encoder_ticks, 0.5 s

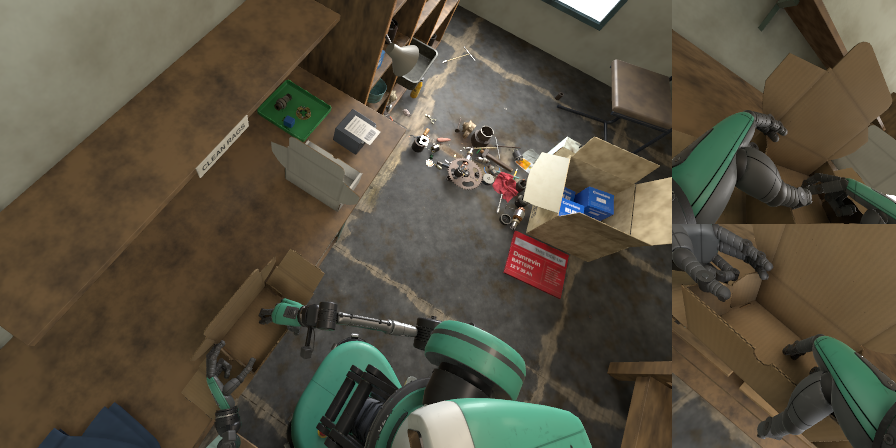R joints 3 14 -22 118 12 -69 17, 437 -65 815, 2 19 -98, 97 23 6, 96, tips 16 -7 124, 24 104 125, 6 106 125, -10 40 66, -21 39 59. L joints 1 11 -5 93 104 -42 -13, 488 68 878, 11 -99 -9, -99 -10 -13, 79, tips 20 0 125, 24 -95 125, 6 -94 125, -10 -40 66, -21 -39 60. Torso joints 278. Base. Camera 351 21 1965, 10 -38 -92, -83 -54 13
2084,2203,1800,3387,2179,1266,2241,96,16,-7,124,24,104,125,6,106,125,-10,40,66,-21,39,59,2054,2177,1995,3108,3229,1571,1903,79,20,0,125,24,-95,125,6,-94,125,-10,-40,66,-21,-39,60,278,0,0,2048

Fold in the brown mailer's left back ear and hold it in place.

2097,2198,1798,3362,2194,1243,2238,83,15,-7,124,24,105,124,5,94,128,-10,40,66,-21,39,59,2057,2168,1999,3084,3238,1560,1880,85,-3,6,120,23,-95,125,2,-94,126,-10,-41,66,-21,-39,59,276,0,0,2048
